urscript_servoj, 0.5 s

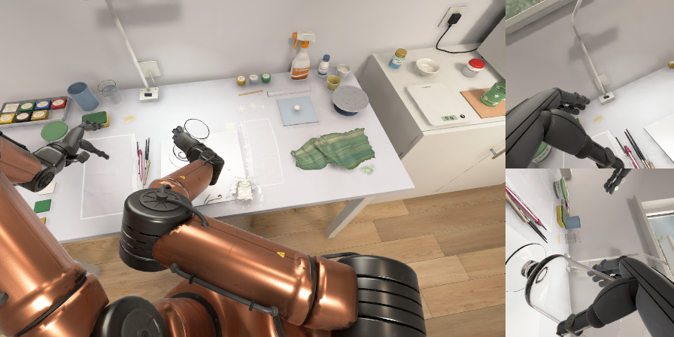R joints -66 101 -55 97 8 -46 16, 572 121 886, 65 -8 -76, 56 72 40, 76, tips 14 -6 104, 17 82 105, 3 83 105, -10 82 102. L joints 17 46 -27 99 -66 -50 60, 561 360 958, 35 -42 -84, -94 -16 -31, 81, tips 13 11 103, 18 -89 104, 3 -90 105, -11 -90 102. Torso joints 185. Camera 47 -10 1558, 50 -8 -86, -16 -99 0
servoj([-1.1590, 1.7564, -0.9660, 1.6848, 0.1482, -0.7953, 0.2824]) # right
rq_move(16) # right
set_thumb([0.014, -0.006, 0.104]) # right
set_index([0.017, 0.082, 0.105]) # right
set_middle([0.003, 0.083, 0.105]) # right
set_ring([-0.010, 0.082, 0.102]) # right
servoj([0.3042, 0.8110, -0.4757, 1.7254, -1.1551, -0.8683, 1.0385]) # left
rq_move(0) # left
set_thumb([0.013, 0.011, 0.103]) # left
set_index([0.018, -0.089, 0.104]) # left
set_middle([0.003, -0.090, 0.105]) # left
set_ring([-0.011, -0.090, 0.102]) # left
set_torso([0.185])

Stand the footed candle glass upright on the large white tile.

servoj([-1.2148, 1.8067, -0.9866, 1.7518, 0.1157, -0.8722, 0.0090]) # right
rq_move(62) # right
set_thumb([0.014, 0.038, 0.102]) # right
set_index([0.017, 0.056, 0.104]) # right
set_middle([0.004, 0.067, 0.104]) # right
set_ring([-0.011, 0.074, 0.102]) # right
servoj([0.3034, 0.8087, -0.4759, 1.7268, -1.1559, -0.8677, 1.0391]) # left
set_thumb([0.013, 0.010, 0.103]) # left
set_middle([0.003, -0.089, 0.105]) # left
set_torso([0.184])
